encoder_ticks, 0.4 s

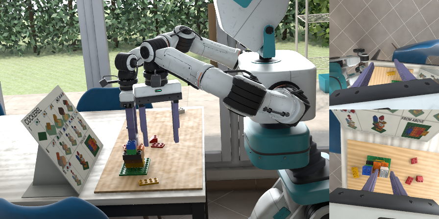R joints 116 8 -114 67 -58 83 56, 529 -42 124, 0 0 -100, -8 -100 0, 44. L joints 126 53 -100 99 -66 105 -34, 424 280 220, 0 0 -100, 99 16 0, 76. Torso joints 228. Base. Camera 387 1606 733, 1 -95 -30, -100 1 -7
3371,2139,751,2814,1385,2998,2690,44,3482,2655,907,3175,1300,3244,1664,76,228,0,0,2048

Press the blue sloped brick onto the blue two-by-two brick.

3399,2257,746,2869,1367,3024,2630,44,3482,2655,907,3175,1300,3243,1664,76,228,0,0,2048
